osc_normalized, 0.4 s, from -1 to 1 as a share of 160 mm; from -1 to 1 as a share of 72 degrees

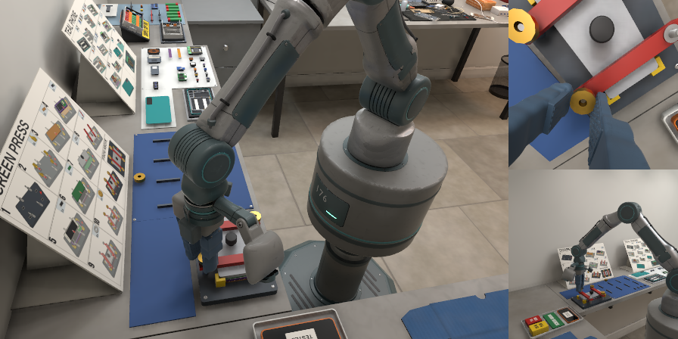R 581 136 60, -1 4 -100, -34 94 4, 25. Base. Camera 754 540 657, -41 -65 -64, -87 49 6

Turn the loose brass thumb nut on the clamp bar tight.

[0.058, -0.041, -0.001, -0.002, 0.001, -0.713, 0.62, 0.000, 0.000, 0.000]
